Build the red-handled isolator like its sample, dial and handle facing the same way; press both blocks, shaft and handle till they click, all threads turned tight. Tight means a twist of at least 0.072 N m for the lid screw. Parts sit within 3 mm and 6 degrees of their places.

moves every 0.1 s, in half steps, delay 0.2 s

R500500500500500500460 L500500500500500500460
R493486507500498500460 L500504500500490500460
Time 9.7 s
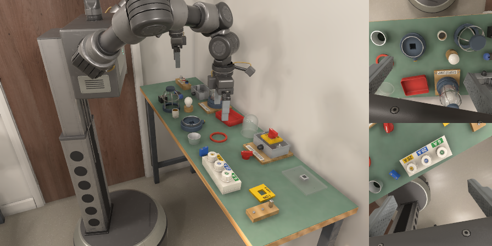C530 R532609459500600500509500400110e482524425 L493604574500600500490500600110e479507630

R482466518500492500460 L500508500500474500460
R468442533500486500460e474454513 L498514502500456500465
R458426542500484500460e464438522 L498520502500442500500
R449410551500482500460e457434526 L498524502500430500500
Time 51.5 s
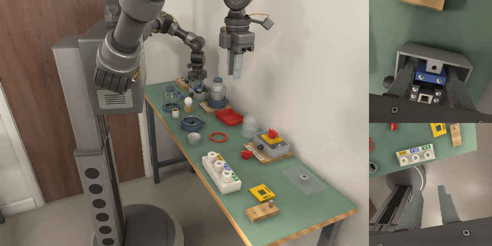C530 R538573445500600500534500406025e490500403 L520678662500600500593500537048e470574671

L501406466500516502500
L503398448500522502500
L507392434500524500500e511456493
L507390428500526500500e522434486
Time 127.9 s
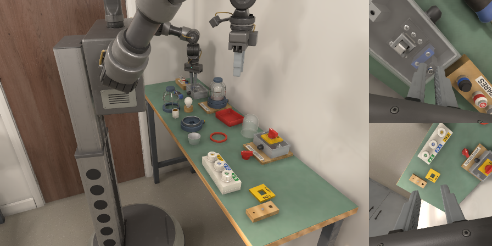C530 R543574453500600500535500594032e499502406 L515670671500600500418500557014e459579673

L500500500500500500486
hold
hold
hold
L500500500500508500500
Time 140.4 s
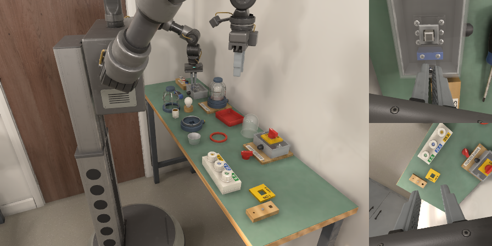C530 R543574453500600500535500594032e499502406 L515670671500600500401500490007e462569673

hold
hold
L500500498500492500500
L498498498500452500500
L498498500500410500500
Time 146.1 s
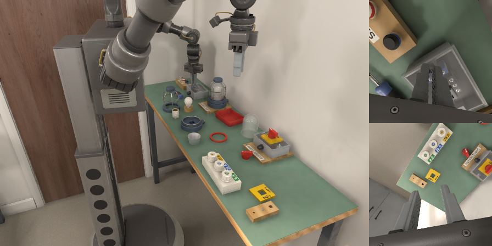C530 R542574453500600500535500594032e499502406 L515670671501600500585499447007e460574673

L498502500502616500500
L498502502500616500500e506488501
L498502502500616500500
L498502502500614500500
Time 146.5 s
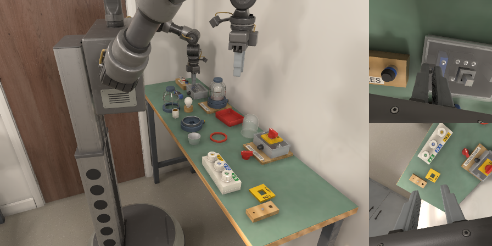C530 R543574453500600500535500594032e500502406 L515670671501600500518500402007e461573673

L500502500500616500500
L500502500500618500500
L500502502502616500500
L500500502502616500500e504488500
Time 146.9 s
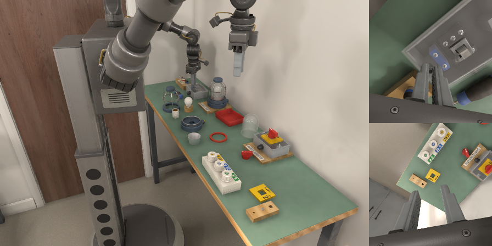C530 R542574453500600500535500594032e500502406 L515670671500600500440500420007e461571673

L500498502500608500500
L500498500500570500500
L500498500
hold
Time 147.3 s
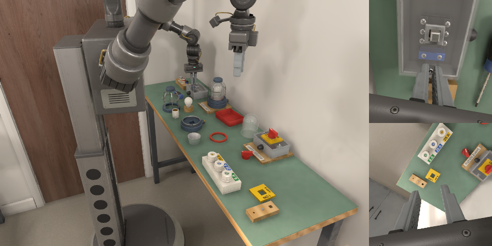C530 R543574453500600500535500594032e500502406 L515670671500600500401500485007e462569673

L500498500500500500500
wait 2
L500498500500500500510
L500498498500500500507
hold
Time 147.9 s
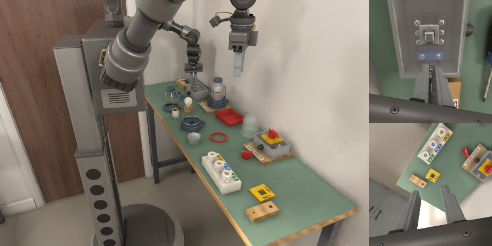C530 R543574453500600500535500594032e499502406 L515670672500600500401500490007e462569673

hold
L500500500500474500500
L500500502500428500500
L498500502500392500500
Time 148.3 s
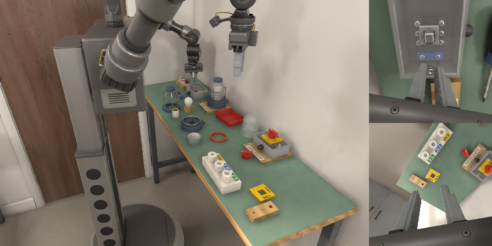C530 R543574453500600500535500594032e500502406 L515670671500600500401500490014e462569673

L500500500500378500500e498506502
L498500500500376500500
L500500498500376500500
L500500500500376500500
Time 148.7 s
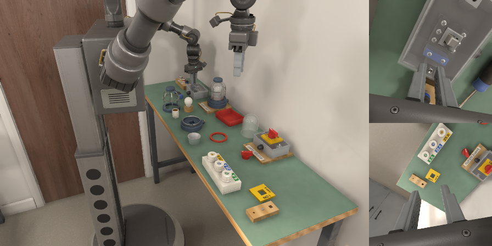C530 R543574453500600500535500594032e500502406 L515670672500600500426500432014e462571673

L502500500500378500500
L500500500500378500500e498500500
L500500500500378500500
L500498500500378500500
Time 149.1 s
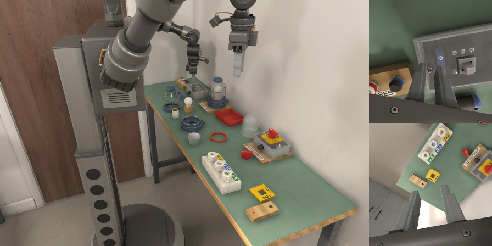C530 R543574453500600500535500594032e500502406 L515670671500600500505500400014e461573673

L500500500500378500500
L500500500500376500500
L500500500500376500500
L500500500500378500500e496502500
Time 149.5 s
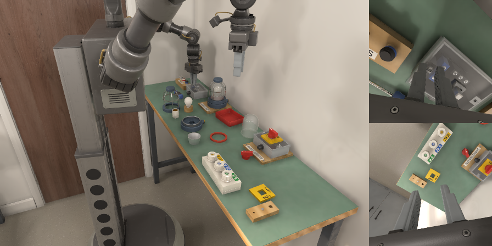C530 R543574453500600500535500594032e499502406 L515670671500600500580500440014e461574673

L498500500500378500500
L500498498500378500500
L498500500498378500500
L500500500498376500500
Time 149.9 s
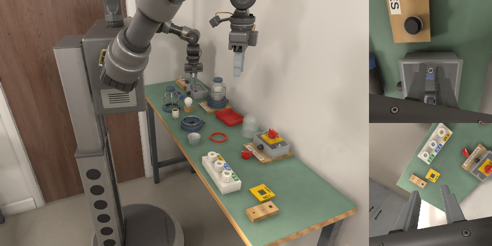C530 R543574453500600500535500594032e500502406 L515670671500600500597500523014e460575673

L500500500500376500500e500502500
L500500500500376500500
L500500500500376500500
L500500500500376500500
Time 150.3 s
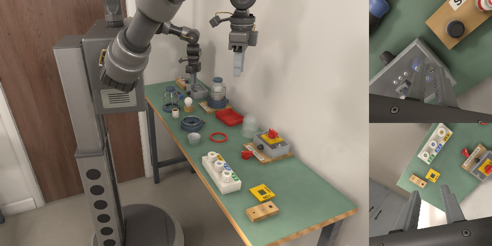C530 R542574453500600500535500594032e500502406 L515670671500600500546500589014e459576673

L500500498498378500500
L500500500498404500500
L500500500500450500500
hold
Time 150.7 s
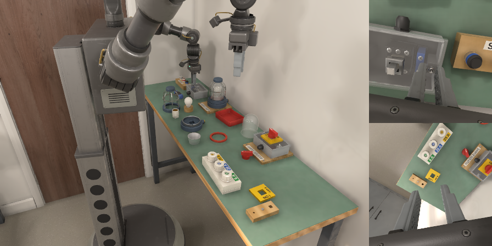C530 R543574453500600500535500594032e500502406 L515670671501600500461500592014e459578673

hold
hold
L498498500500500500486
hold
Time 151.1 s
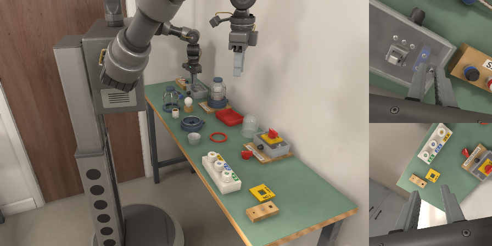C530 R543574453500600500535500594032e500502406 L515670671500600500441500581014e459579673

hold
hold
L502500500500508500500
L502502500500520500500
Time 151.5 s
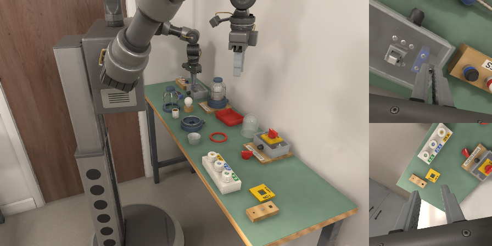C530 R543574453500600500535500594032e500502406 L515670671500600500441500581008e459578673

L500504500500548500500e502492500
L500504500500584500500
L500504500500610500500
L500504498500620500500
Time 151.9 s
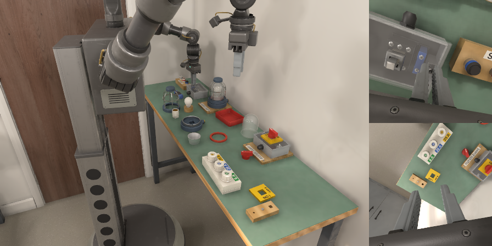C530 R542574453500600500535500594032e500502406 L515670671501600500462500593008e459578673

L500504498500620500500
L500504498500620500500e504488498
L500502498500622500500
L500502498502622500500
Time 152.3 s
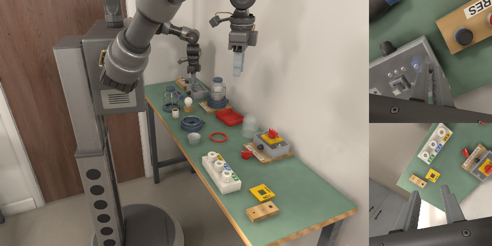C530 R542574453500600500535500594032e499502406 L515670672501600500543500590008e459577673

L498504500502620500500
L498506500500620500500
L498506500500620500500
L498508500500620500500
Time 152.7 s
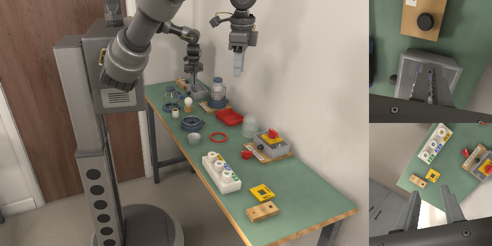C530 R543574453500600500535500594032e500502406 L515670671500600500596499527008e460575673

L498506500500620500500e506490501
L498506500500622500500
L496506500500622500500
L496506500500622500500
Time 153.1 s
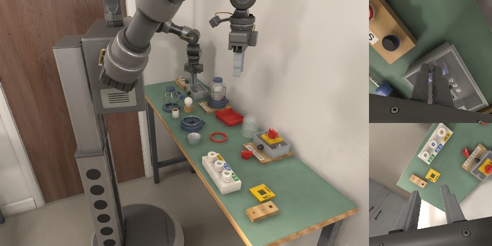C530 R542574453500600500535500594032e500502406 L515670671501600500584499445008e461574673

L496506500502620502500
L496506502502620502500e508494499
L496506502500620500500
L496506502500622500500
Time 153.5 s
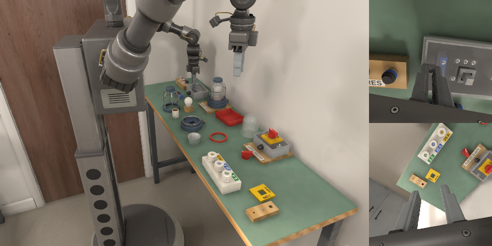C530 R542574453500600500535500594032e500502406 L515670671501600500514500401008e461573673

L500500500500466500500
L502500500
hold
hold
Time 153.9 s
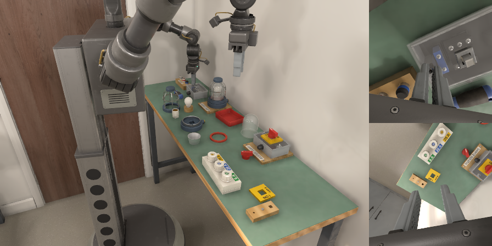C530 R542574453500600500535500594032e499502406 L515670671501600500482500402007e461572673

hold
L500504500500506500500
L500508500500518500500
L500508500500548502500
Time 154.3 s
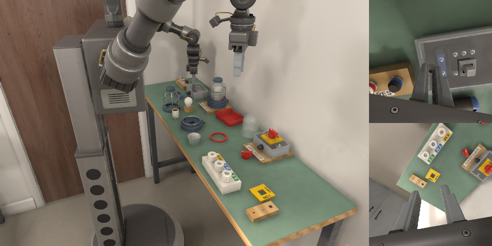C530 R543574453500600500535500594032e499502406 L515670671501600500497500400007e461573673

L500508500500576502500e508494497
L500508500500584500500e506490501
L500506502500574500500
L500504502500546500500
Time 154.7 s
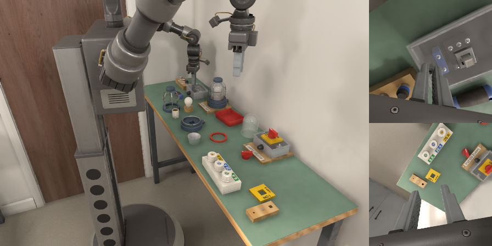C530 R542574453500600500535500594032e500502406 L515670671500600500461500408007e462572673

L500500502
hold
hold
hold
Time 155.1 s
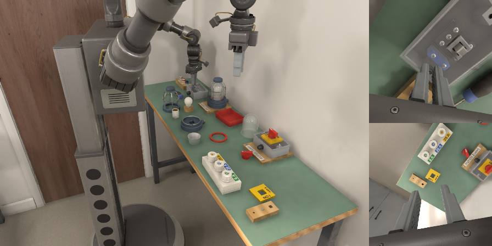C530 R543574453500600500535500594032e500502406 L515670671500600500437500422007e462571673

R500500500500500500488 L500498500500500500510
hold
hold
hold
R500504496 L498496500
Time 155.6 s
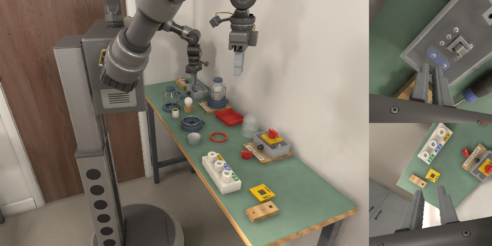C530 R543574453500600500535500594020e500502406 L515670671500600500437500422007e462571673

R505522490500496500500 L498474500500504500500
R510544481500494500500 L500444498500508500500
R515566469500490500500 L503414490500514500500
R520582460500488500500 L502394480500520500500
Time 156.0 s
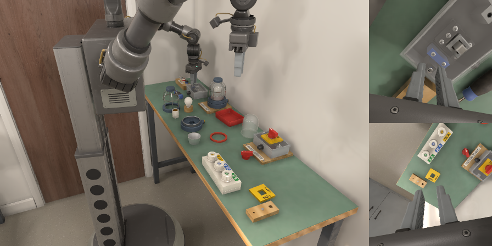C530 R543575452500600500534500594020e500503406 L515668671500600500437500423017e462570673

R525598454500484500500e530552467 L501378466500524500500e490452499
R529606453500482500500e529556469 L503374452502526502500e499432492
R529612451500482500500e532562467 L504374438502528502500e510414485
R529614449500482500500e534578463 L505376428500528502500e512408479
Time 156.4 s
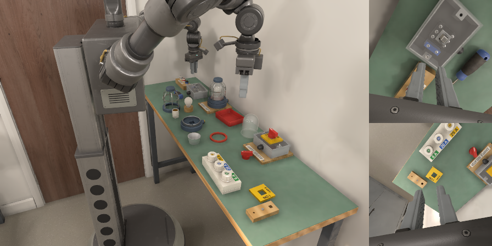C530 R547591445500600500526500597020e506512399 L516648668501600500427500431017e457563673

R529614449500482500500e534586463 L504382418500528502500e515404471
R529614449500484498500e530592465 L505390412500528502500e520406466
R529614451500482498500e525590468 L506394406500528502500e521398456
R529614451500482498500e521590472 L506398402498528502500e521396448
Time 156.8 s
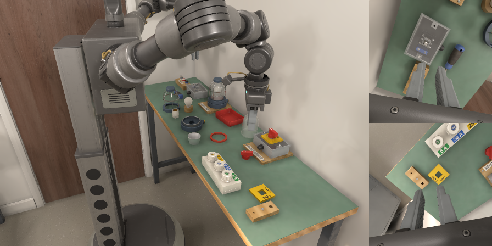C530 R553614435499600500513500599020e513527393 L517623654501600500415501447017e459545670

R529614451500482498500e518588478 L504398400498528502500e518394438
R529612453500484498500e514588481 L506400398500528502500e517404435
R527608456500484500500e514588485 L506400398500528502500e517414433
R522598462500484500500e511578491 L506404400498528502500e517426433
